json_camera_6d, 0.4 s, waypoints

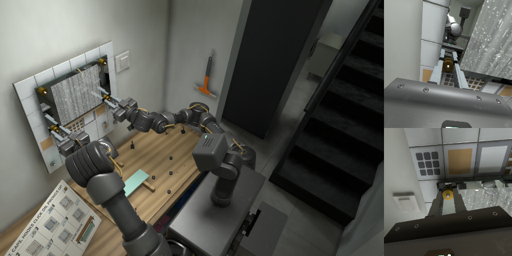R -373 -126 1288, -80 -48 35, -59 63 -50, 24. L -528 14 1117, -81 -48 34, 58 -53 62, 26. Base. Camera 1315, 12 -70 -70
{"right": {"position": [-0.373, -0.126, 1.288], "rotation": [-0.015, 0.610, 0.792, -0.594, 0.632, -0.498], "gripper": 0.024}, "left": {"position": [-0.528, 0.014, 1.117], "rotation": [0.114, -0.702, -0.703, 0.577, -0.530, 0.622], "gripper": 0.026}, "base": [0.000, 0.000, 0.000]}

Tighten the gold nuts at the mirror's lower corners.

{"right": {"position": [-0.374, -0.127, 1.288], "rotation": [-0.015, 0.608, 0.794, -0.593, 0.634, -0.497], "gripper": 0.035}, "left": {"position": [-0.528, 0.014, 1.117], "rotation": [0.114, -0.697, -0.708, 0.579, -0.532, 0.618], "gripper": 0.041}, "base": [0.000, 0.000, 0.000]}
